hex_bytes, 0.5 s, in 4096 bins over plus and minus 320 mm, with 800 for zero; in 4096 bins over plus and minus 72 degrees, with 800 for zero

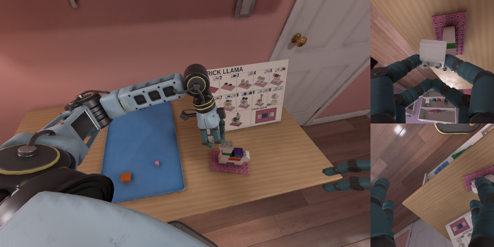R 355 324 78, 0 100 0, -88 0 48, 112, tips 19 -66 131, 19 66 131, -19 66 131, -19 -66 131. L 106 447 282, 35 90 -25, 31 14 94, 25, tips 19 21 130, 19 -21 130, -19 -5 125, -19 5 125. Base. Camera 644, 0 79 62, 100 0 0

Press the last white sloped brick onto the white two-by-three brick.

8027FF80080080080000080080080080080080080080080080080080078B8618647E27B8751E89800800800800800800800800800800800800800800800
